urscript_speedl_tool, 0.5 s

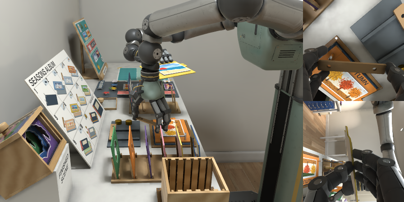R 57 259 1131, 62 0 -79, 0 -100 0, 0, tips 0 -8 144, 23 5 147, 0 5 146, -23 6 146. L -3 406 891, 0 100 -1, -76 0 65, 115, tips 0 65 145, 23 -52 148, 0 -68 145, -23 -52 148. Base. Camera 471, 0 35 94, 100 -1 0

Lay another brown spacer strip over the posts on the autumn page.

speedl(in_tool([0.000, 0.000, 0.000, 0.00, 0.00, 0.00]), a=5) # right
rq_move(255) # right
set_thumb([0.000, 0.000, 0.000]) # right
set_index([0.000, 0.000, 0.000]) # right
set_middle([0.000, 0.000, 0.000]) # right
set_ring([0.000, 0.000, 0.000]) # right
speedl(in_tool([-0.062, -0.127, 0.019, 0.00, 0.00, -1.30]), a=5) # left
rq_move(53) # left
set_thumb([0.000, 0.000, 0.000]) # left
set_index([0.000, 0.000, 0.000]) # left
set_middle([0.000, 0.000, 0.000]) # left
set_ring([0.000, 0.000, 0.000]) # left
set_base([0.000, 0.000, 0.000])
